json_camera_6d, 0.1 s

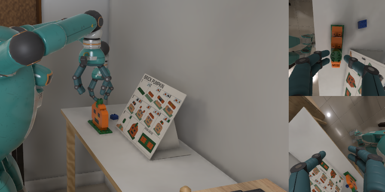R -180 -21 1409, -3 96 27, -98 -8 18, 56, tips 0 -37 146, 12 36 147, -12 36 147. L -211 5 1971, -5 97 26, 91 -6 40, 35, tips 0 26 145, 12 -26 146, -12 -26 146. Base. Camera 681, 4 -96 -26
{"right": {"position": [-0.180, -0.021, 1.409], "rotation": [-0.199, 0.258, -0.945, -0.979, -0.084, 0.183], "gripper": 0.056, "thumb": [0.000, -0.037, 0.146], "index": [0.012, 0.036, 0.147], "middle": [-0.012, 0.036, 0.147]}, "left": {"position": [-0.211, 0.005, 1.971], "rotation": [-0.402, -0.255, 0.880, 0.914, -0.057, 0.401], "gripper": 0.035, "thumb": [0.000, 0.026, 0.145], "index": [0.012, -0.026, 0.146], "middle": [-0.012, -0.026, 0.146]}, "base": [0.000, 0.000, 0.000]}

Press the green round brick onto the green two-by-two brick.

{"right": {"position": [-0.180, -0.020, 1.409], "rotation": [-0.199, 0.258, -0.946, -0.979, -0.085, 0.183], "gripper": 0.056, "thumb": [0.000, -0.037, 0.146], "index": [0.012, 0.036, 0.147], "middle": [-0.012, 0.036, 0.147]}, "left": {"position": [-0.211, -0.027, 1.971], "rotation": [-0.401, -0.255, 0.880, 0.914, -0.056, 0.401], "gripper": 0.056, "thumb": [0.000, 0.037, 0.146], "index": [0.012, -0.035, 0.147], "middle": [-0.012, -0.037, 0.147]}, "base": [0.000, 0.000, 0.000]}
